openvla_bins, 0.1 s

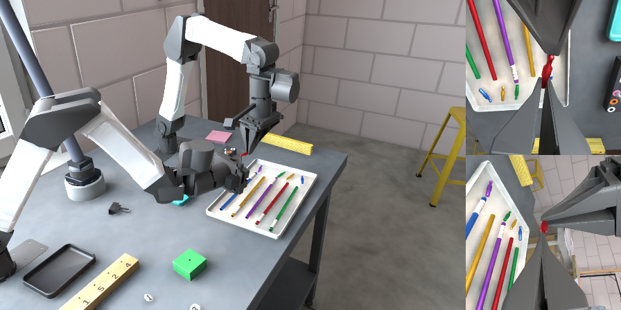R 11 6 937, 71 -22 67, 14 -89 -44, 0. L 43 -14 963, 2 85 52, -71 -35 61, 6. Camera 581, 0 -87 -49

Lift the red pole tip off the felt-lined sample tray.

125 129 128 128 127 128 102 127 128 127 127 128 129 0
